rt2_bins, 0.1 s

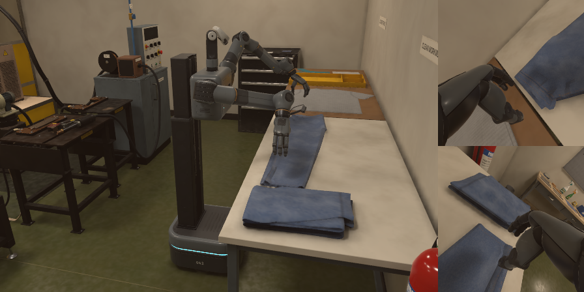R 486 -444 968, 1 0 -100, 0 -100 0, 62, tips 17 7 124, 27 86 125, 6 86 124, -16 87 121. L 494 540 966, 0 0 -100, -98 18 0, 62, tips 16 -7 124, 27 -86 125, 6 -86 124, -16 -86 121. Base. Camera 600 -1950 1590, -24 90 -37, 97 25 -2

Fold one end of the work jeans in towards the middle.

0 130 122 118 128 128 128 90 128 128 128 128 128 128 128 128 128 128 128 128 128 128 128 128 128 128 89 128 128 128 128 128 128 128 128 128 128 128 128 128 128 128
